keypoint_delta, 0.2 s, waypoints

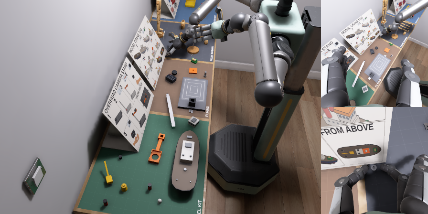R 68 1164 1676, -59 79 17, 25 -3 97, 27, tips 0 -24 144, 23 98 133, 0 21 146, -23 102 129. L 234 727 1194, -37 64 67, 91 11 40, 126, tips 0 76 145, 23 -74 147, 0 -74 147, -23 -74 147. Base. Camera 1188, 1 72 70, 100 -1 0

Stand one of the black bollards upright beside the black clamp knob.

R500506500501500507497501492t500502500i500503498m500496499r500498503 L500500500 B500500500
